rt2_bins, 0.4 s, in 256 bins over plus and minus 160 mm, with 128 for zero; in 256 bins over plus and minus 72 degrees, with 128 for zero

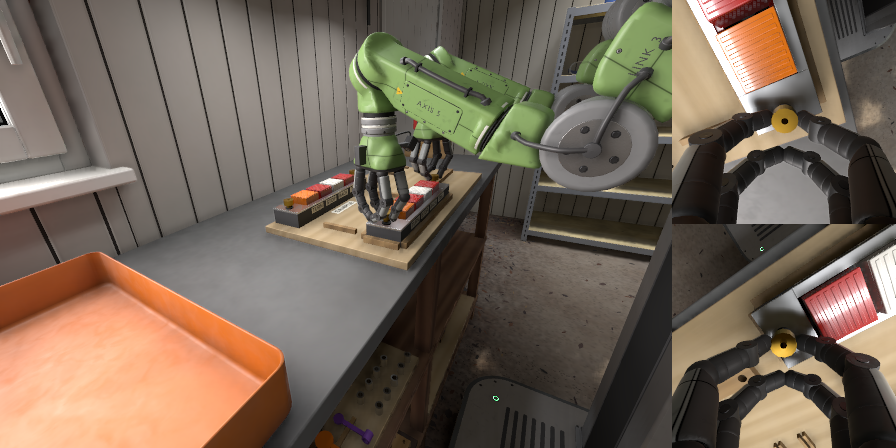R 400 -154 931, 0 0 -100, 50 87 0, 19, tips 19 -17 146, 18 17 146, -18 6 142, -18 -5 142. L 395 162 930, 0 0 -100, -92 40 0, 18, tips 19 17 146, 18 -17 146, -18 -6 142, -18 6 142. Base. Camera 156 652 1152, 52 -75 -40, -83 -55 -6

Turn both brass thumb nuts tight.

0 118 122 127 128 128 40 248 128 128 128 128 127 128 128 128 129 128 129 129 135 119 128 128 128 40 248 128 128 128 128 129 128 128 128 128 128 128 128 128 128 128
